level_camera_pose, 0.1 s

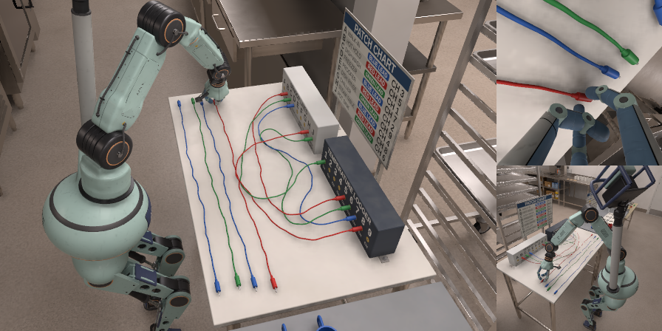R -125 1020 1456, -10 90 41, -21 -43 88, 29, tips 0 29 103, 17 9 147, -17 9 147. Base. Camera 1037, 0 68 73, 100 0 0
R469755614490590541479457588029t500500500i500500500m500500500 B500500500

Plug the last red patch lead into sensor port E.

R469756614490590541478457588029
